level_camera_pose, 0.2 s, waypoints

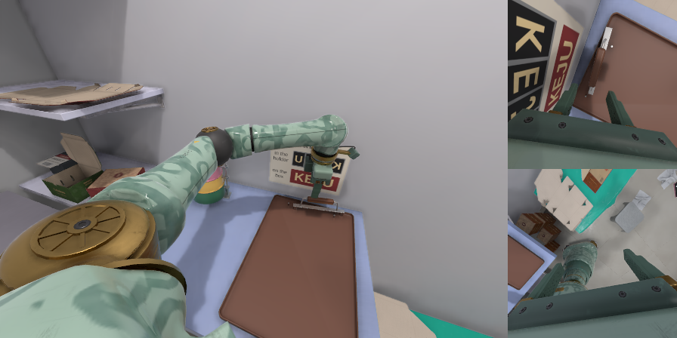R 408 237 -100, 0 100 0, 59 0 -81, 110. L 195 387 489, 3 98 18, -17 18 -97, 54. Base. Head 54 33. Camera 506, 0 54 84, 100 0 0
R602559225500600500559500419110 L549597372503598518483518403054 B500500500 E500500

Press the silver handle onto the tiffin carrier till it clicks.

L550601373503598519481519404054
